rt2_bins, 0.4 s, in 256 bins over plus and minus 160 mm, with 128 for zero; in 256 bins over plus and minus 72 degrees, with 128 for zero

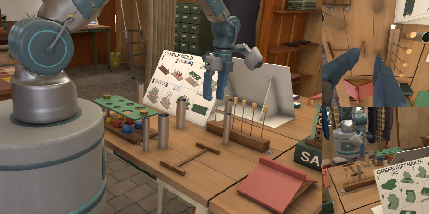R 619 167 187, -1 0 -100, 99 17 -1, 41. Base. Camera 60 -791 522, 31 89 -33, 95 -32 3

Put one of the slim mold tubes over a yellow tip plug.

0 161 112 106 128 128 128 140 128 128 128
